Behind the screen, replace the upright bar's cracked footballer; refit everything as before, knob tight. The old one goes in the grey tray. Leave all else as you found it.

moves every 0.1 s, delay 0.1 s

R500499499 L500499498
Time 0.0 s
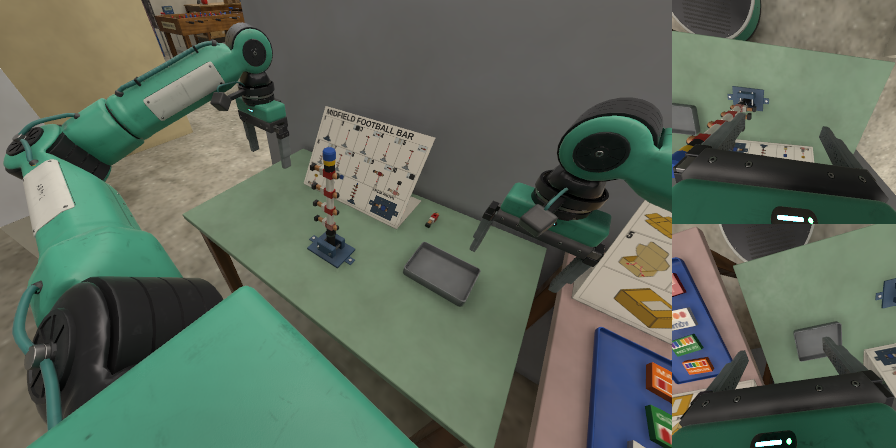C544 R572588313500600499425500567110e632543243 L460579387501600500426501567110e385557342

B502504502
B506513506
L499500501 B511526511
B515538516
B519547520
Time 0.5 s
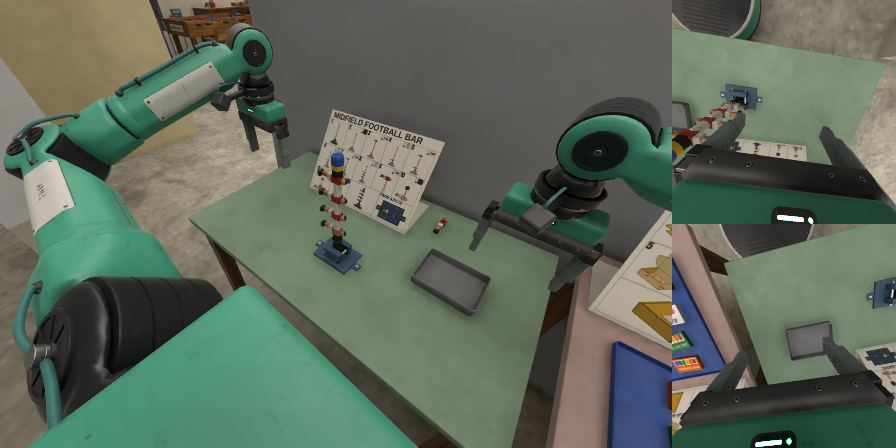C544 R571588313499600500425500567110e632543242 L460578388500600500425500567110e386557342

B522553523
B523556524
B522556524
B520551523
B518544520
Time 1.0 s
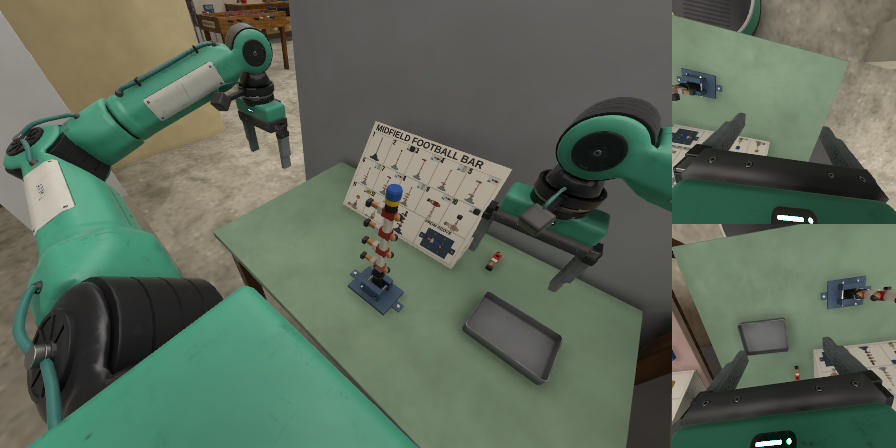C544 R572588312500600499425501567110e632543242 L460579387501600499425501567110e385557341

B514534515
R502499496 B509522510
B504509504
hold
hold
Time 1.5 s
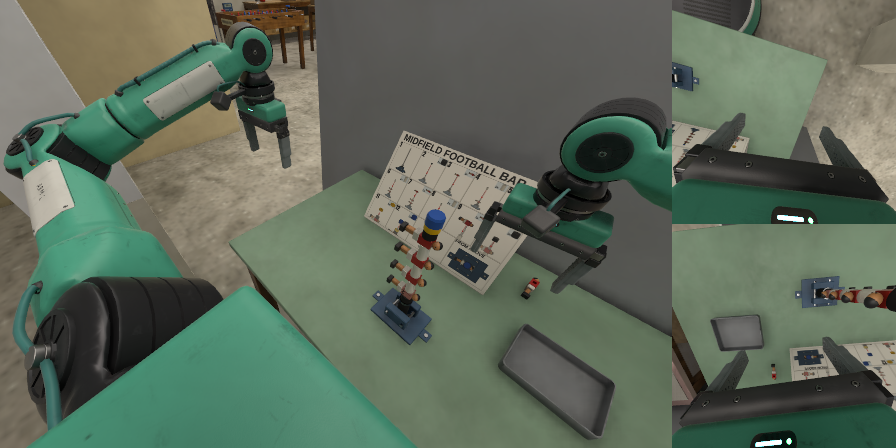C544 R572588312500600499425501567110e633543241 L461579386501600500426501567110e386557341

hold
hold
hold
hold
hold
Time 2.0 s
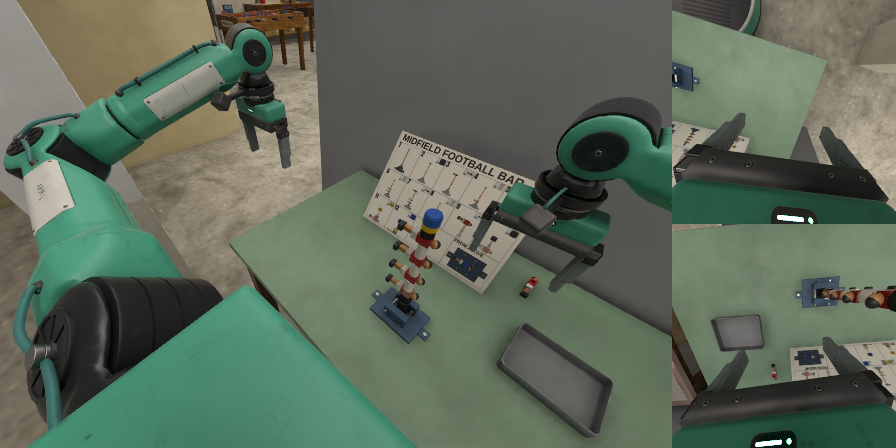C544 R572588313500600499425500567110e632543243 L460579387501600500425501567110e385557342

hold
hold
R506504501500500500460 L504498496500503500460
R514509504500501500460 L509496491500507500460
R525517508500502500460 L517492485500512500460
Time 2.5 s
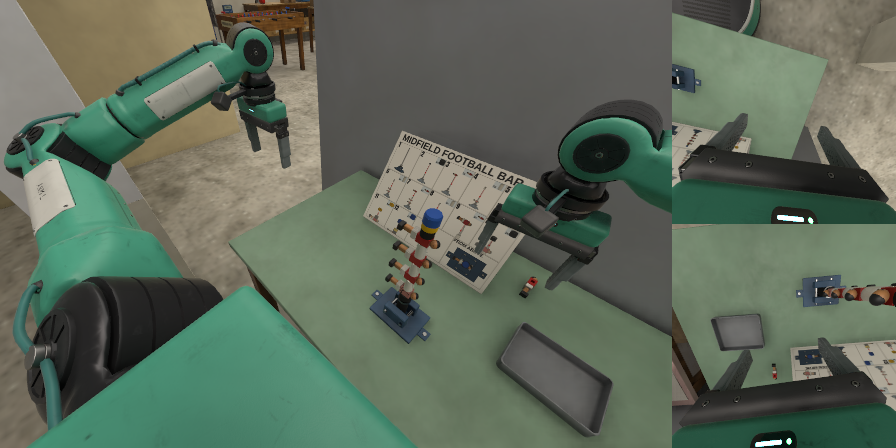C544 R575590314500600499426500567076e633544242 L462578386501600500429501570082e386556343

R534524512501502500460 L523490481500516500466
R539527514501503500500 L526489479500518500500
R540528514500503500500 L527489478500518500500
R539528515500502500500 L526489478500519500500
R539528515501502499500e502512498 L526489478500519499500
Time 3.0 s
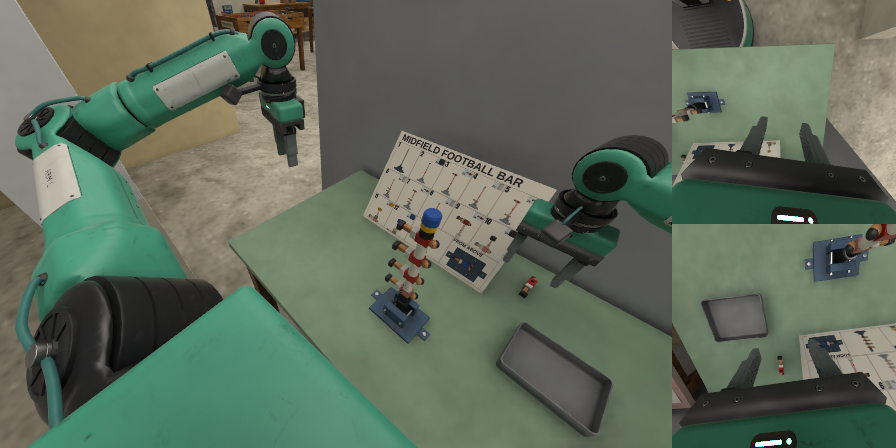C544 R594605322499600499429500570064e636554239 L475573375500600500455500590048e392549348

R540529515501503499500 L526489478500519499500
R540528514501503499500 L526489478500519500500e518480510
R540528514501503500500 L526489478500519500500
R540528515501503500500 L526489478500518500500
R540529515501503499500 L526490478499518500500
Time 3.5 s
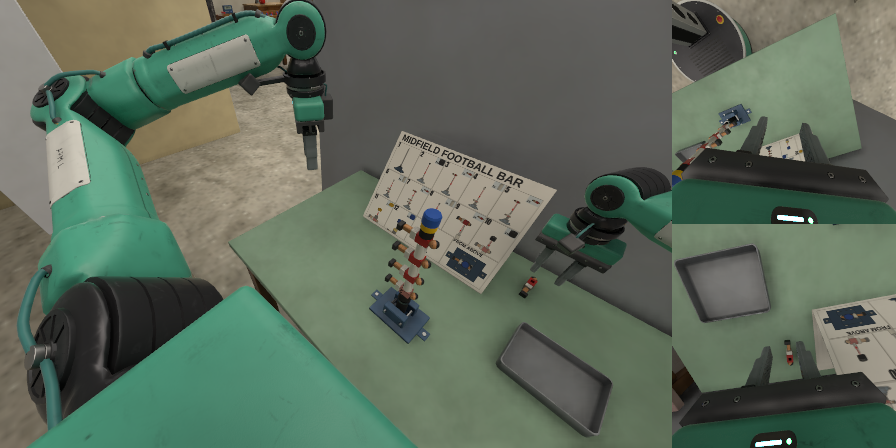C544 R614619329499600499433500574036e636560239 L488568365500600500486500599048e399542352

R540528516501502499500 L527489478499519500500
R539527515500502500500 L527489478500519499500e524480508
R536525514501503500500 L526490477500519499500
R527519509 L525490477500519500500
R517511506501501499500 L526491478500519500500
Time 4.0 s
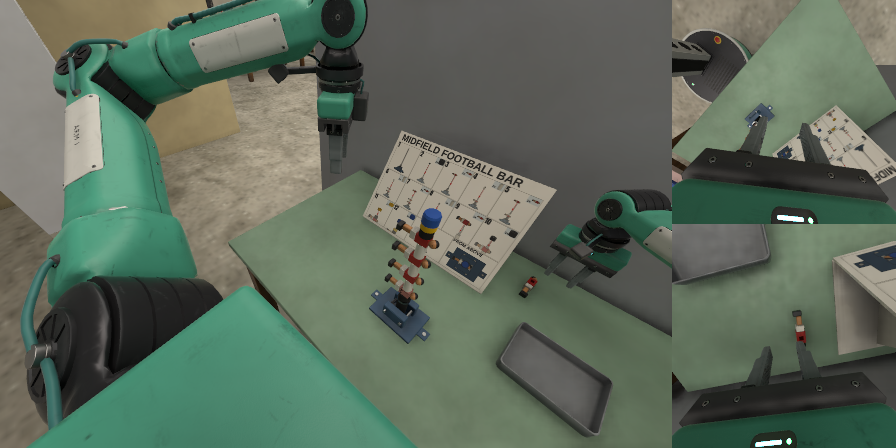C544 R634635337499600500436500577036e632568244 L502563354500600500522500598048e411532356

R508505503 L527492478500519499500
L527494478500518499500e528484505
Re498498504 L527494477500518500500
L527495477500519500500
L527496477500519500500
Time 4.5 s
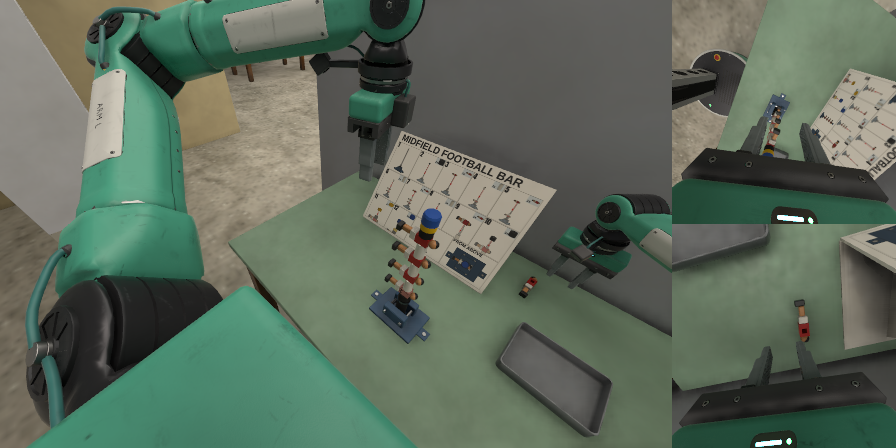C544 R637637339500600500437500577036e630570246 L517560342500600500554500584048e425524359

L527498478500519499500
L527498477500519499500
L526499477500519500500
L526500477500518500500e534492500
L525500479500517500500e531493499
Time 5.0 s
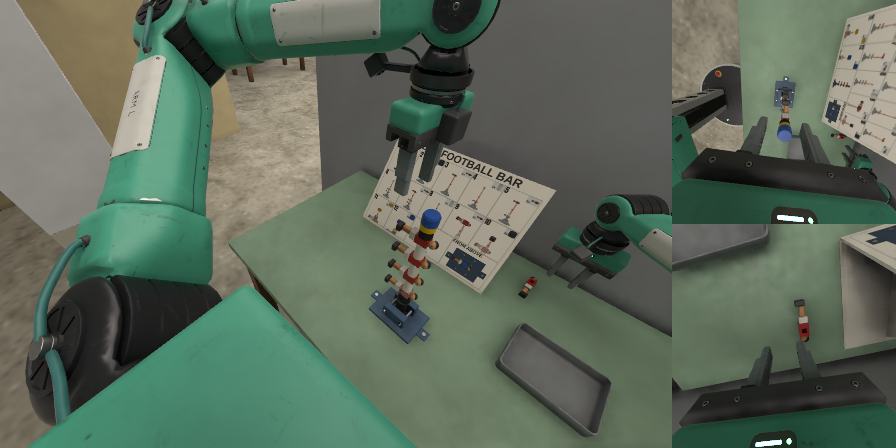C544 R637637339500600500437500577036e630570246 L533560329500600500582500557048e446517361

L519499484500513500500e525496499
L512500489499509499500e516499500
L505500494e508500500
L501499498500501500500e504501501
hold
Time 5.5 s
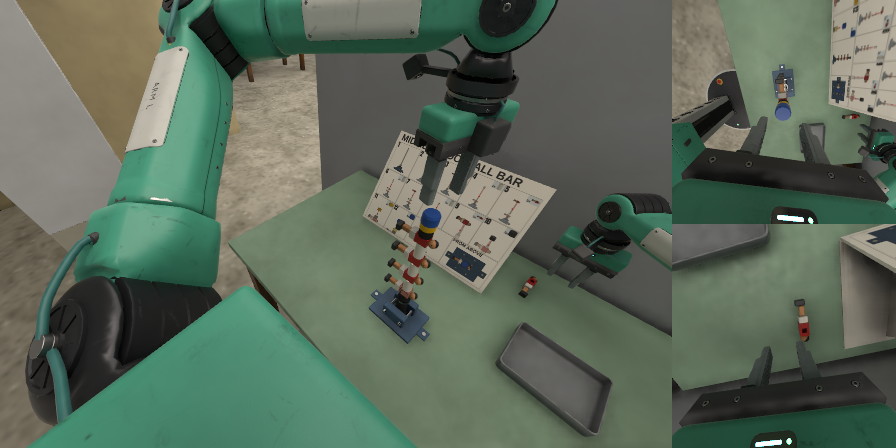C544 R637637339500600500437500577036e630570246 L539560325500600500590500544048e454515361

hold
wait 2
L499499498
R499498498
L499498498
hold
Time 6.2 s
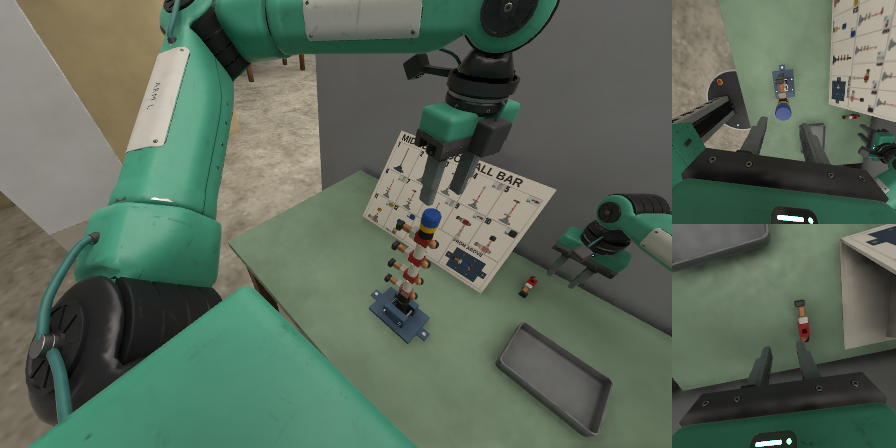C544 R637637339500600500436500577036e630570246 L539560325500600500590500544048e454515361

hold
hold
R495500503 L499506499
R491502507500501500500 L498514499
R485506512 L497522499
R483509514500501500500 L497525499
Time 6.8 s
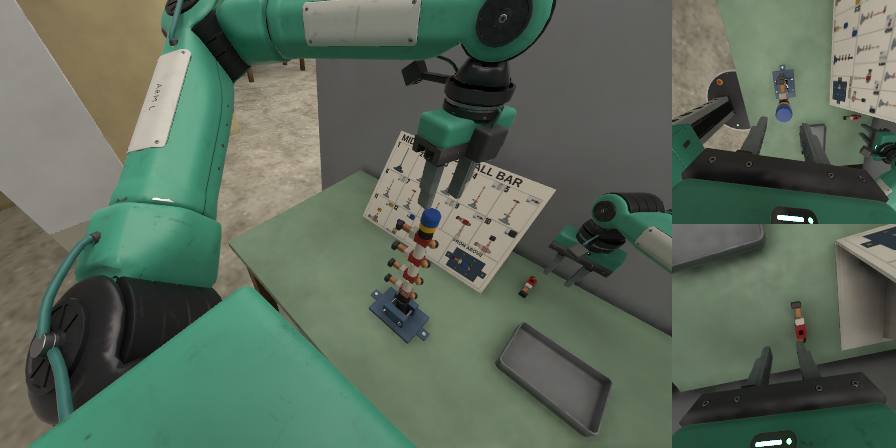C544 R635637340500600500437500578036e629570248 L538563325500600500590501544048e454517362

R487515510 L498520499
R493520505 L499513499e500504502
R497523501 L500506498
R499522499e493510506 L500502498500500500472
R500517498
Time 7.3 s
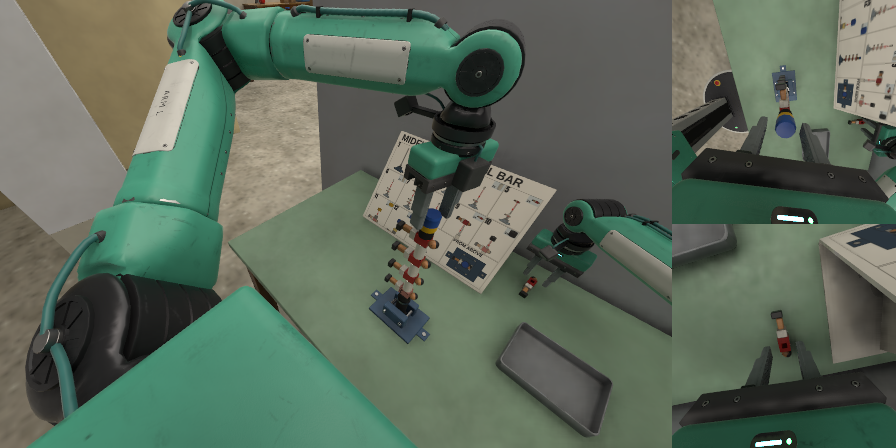C544 R630646345500600500438500578036e624576253 L538572325500600500590500544048e453520363

R500510499 L500500499500496500500
R499504499 L498499498501478500500
R499500499500500500478 L498499498500458500500e499490495
L498499498500448500500
L498499498500446501500e498486493
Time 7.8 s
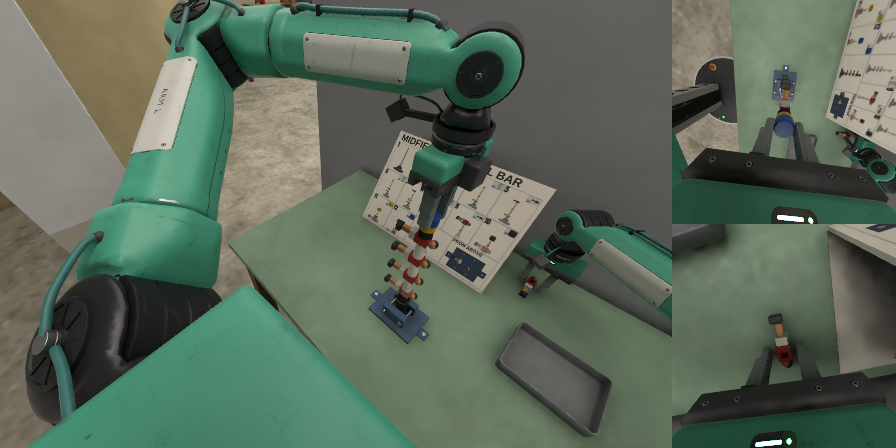C544 R630652345500600500438500578023e622578254 L538572325501600500564500577028e452517361

L497499498500446501500
L497499498500447501500e499485492
R499493498500500500496 L497499497500447501500
R500487498 L497499497499446501500e500484491
R502482496 L497499497499446501500
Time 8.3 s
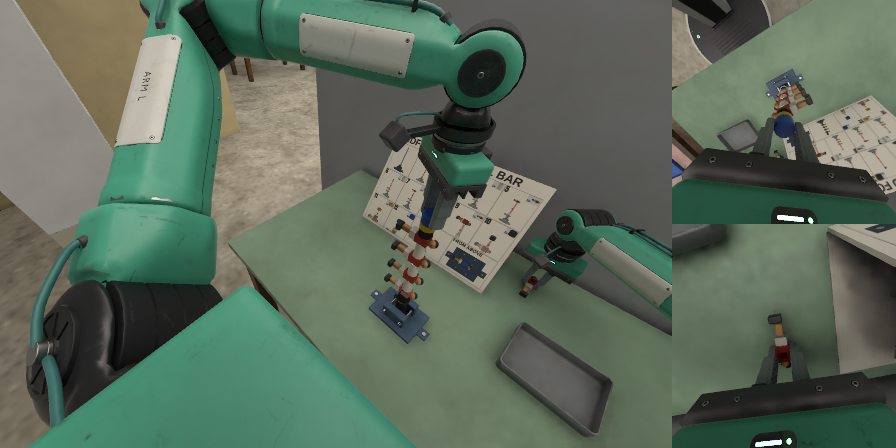C544 R630651345499600499438500578017e623576253 L538572325501600500471500596028e451508357

R506479492 L497499496499446501500e500484490
R510481487 L497500496499446501500e500483489
R513483483 L497500496499447500500e501484488
R513487485 L497500496499447500500e501484488
R509491489 L498500496499447500500e502483487
